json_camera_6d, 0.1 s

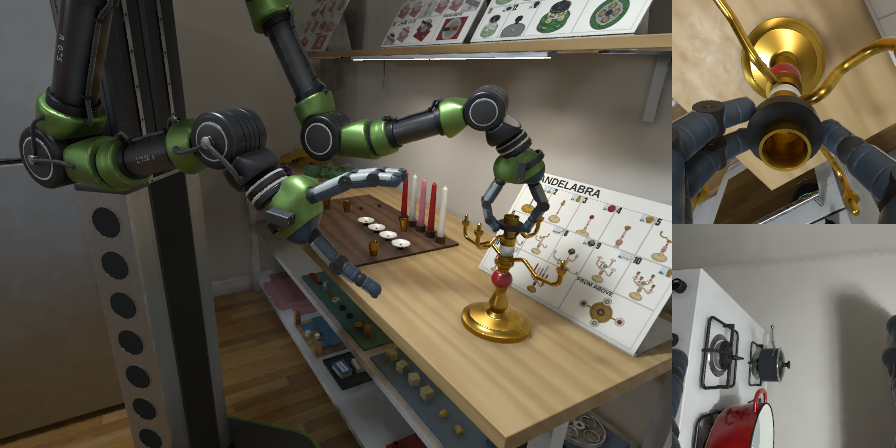R 53 13 508, 90 28 -34, 13 -91 -40, 126, tips 0 -75 146, 12 74 147, -12 74 147. L 349 0 848, 0 94 35, 96 9 -26, 41, tips 0 31 146, 12 -27 146, -12 -27 146. Base. Camera 535, 0 -93 -36
{"right": {"position": [0.053, 0.013, 0.508], "rotation": [0.423, -0.320, 0.848, 0.127, -0.906, -0.405], "gripper": 0.126, "thumb": [0.000, -0.075, 0.146], "index": [0.012, 0.074, 0.147], "middle": [-0.012, 0.074, 0.147]}, "left": {"position": [0.349, 0.000, 0.848], "rotation": [0.278, -0.338, 0.899, 0.961, 0.094, -0.262], "gripper": 0.041, "thumb": [0.000, 0.031, 0.146], "index": [0.012, -0.027, 0.146], "middle": [-0.012, -0.027, 0.146]}, "base": [0.000, 0.000, 0.000]}

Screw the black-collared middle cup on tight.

{"right": {"position": [0.052, 0.013, 0.508], "rotation": [0.423, -0.320, 0.848, 0.126, -0.906, -0.405], "gripper": 0.126, "thumb": [0.000, -0.075, 0.146], "index": [0.012, 0.074, 0.147], "middle": [-0.012, 0.074, 0.147]}, "left": {"position": [0.348, -0.001, 0.847], "rotation": [0.278, -0.334, 0.901, 0.961, 0.092, -0.262], "gripper": 0.040, "thumb": [0.000, 0.032, 0.146], "index": [0.012, -0.027, 0.146], "middle": [-0.012, -0.027, 0.146]}, "base": [0.000, 0.000, 0.000]}
